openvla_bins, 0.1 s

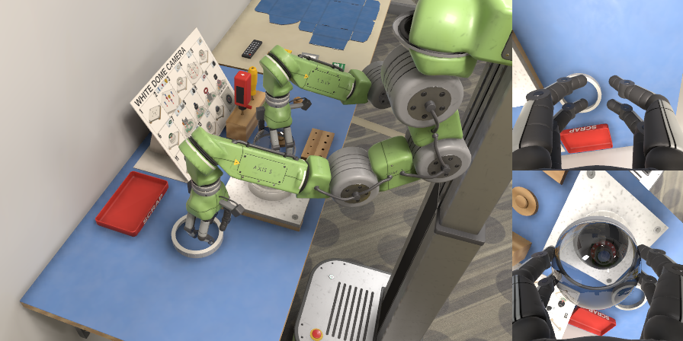R 49 -72 1263, -2 68 73, 28 71 -65, 102, tips 19 -60 147, 18 57 147, -18 58 147, -18 -60 147. L -105 135 1073, -2 69 73, -56 60 -58, 27, tips 19 22 147, 18 -22 146, -18 -21 146, -18 22 147. Base. Camera 1042, 2 -69 -72

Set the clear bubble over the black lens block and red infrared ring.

128 136 134 128 128 128 175 128 128 128 128 128 128 128 128 128 128 128 128 128 128 128 128 128 128 56 128 128 128 128 128 128 128 128 128 128 128 128 128 128 128
